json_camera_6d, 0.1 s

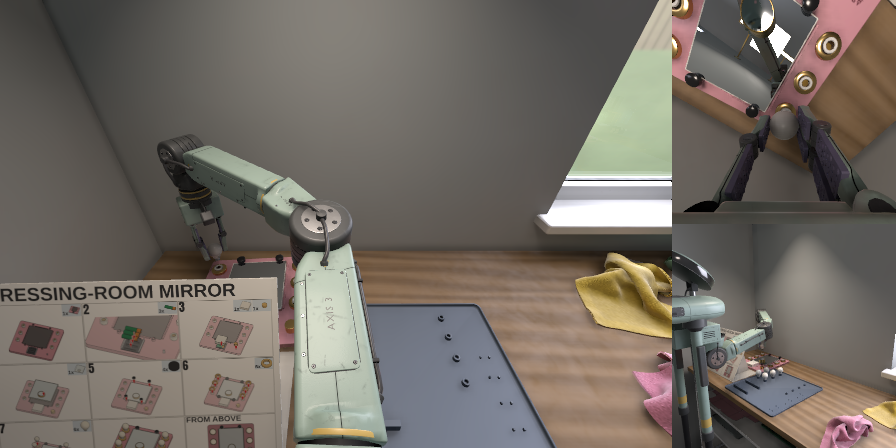R -314 59 693, 1 83 56, -82 32 -47, 34. Base. Camera 549, 0 -83 -56
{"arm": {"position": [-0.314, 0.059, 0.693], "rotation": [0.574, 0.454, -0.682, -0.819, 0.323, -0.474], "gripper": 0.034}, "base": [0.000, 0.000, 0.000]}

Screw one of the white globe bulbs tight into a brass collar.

{"arm": {"position": [-0.325, 0.068, 0.708], "rotation": [0.573, 0.464, -0.676, -0.820, 0.326, -0.471], "gripper": 0.029}, "base": [0.000, 0.000, 0.000]}
